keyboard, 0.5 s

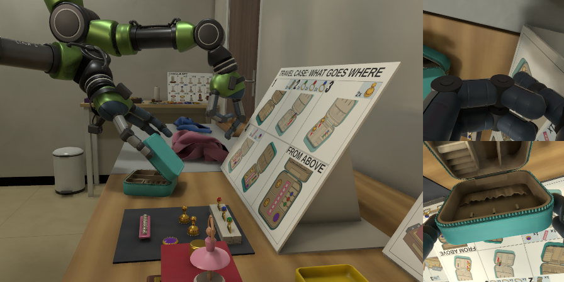R -115 140 661, 74 67 -4, 13 -8 99, 100, tips 0 -55 147, 12 57 148, -12 65 147. L 20 133 796, -18 96 -23, 95 23 21, 0, tips 0 28 145, 12 22 98, -12 22 97. Base. Camera 1040, 1 20 98, 100 -3 0

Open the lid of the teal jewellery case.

R> d29 r8 s2 i1 j18 x4
